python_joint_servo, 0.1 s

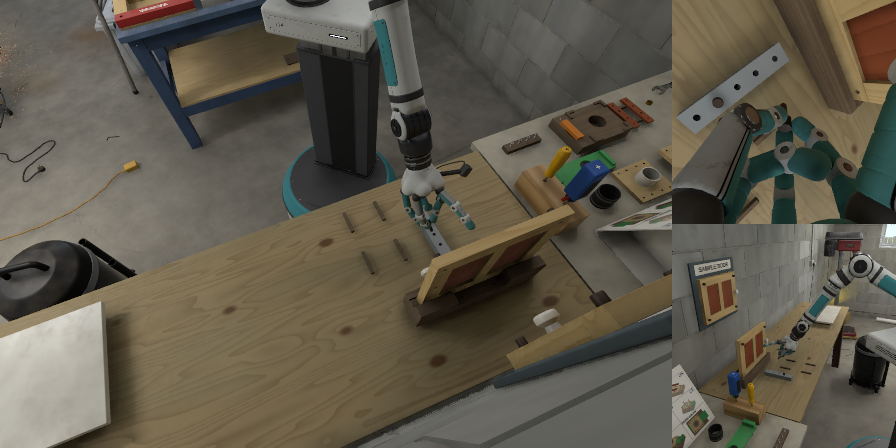R joints -49 51 96 -1 0 89, 507 520 134, 35 40 -85, 77 -63 2, 12, tips 0 -9 147, 111 -36 130, 9 13 149, -10 14 149, 20 7 93. Torso joints 812. Base. Camera 994 539 906, -43 -26 -86, -41 91 -7
arm.servo_j([-0.859, 0.896, 1.678, -0.017, 0.008, 1.557])
arm.gripper.move(0.012)
arm.move_thumb(0.000, -0.009, 0.147)
arm.move_index(0.111, -0.036, 0.130)
arm.move_middle(0.009, 0.013, 0.149)
arm.move_ring(-0.010, 0.014, 0.149)
arm.move_little(0.020, 0.007, 0.093)
torso.move(0.812)
base.move(0.000, 0.000, 0.000)

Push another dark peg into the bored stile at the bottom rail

arm.servo_j([-0.840, 0.925, 1.708, 0.027, -0.278, 1.486])
arm.gripper.move(0.000)
arm.move_thumb(0.000, -0.005, 0.144)
arm.move_index(0.112, -0.036, 0.129)
arm.move_middle(0.007, 0.011, 0.148)
arm.move_ring(-0.007, 0.010, 0.147)
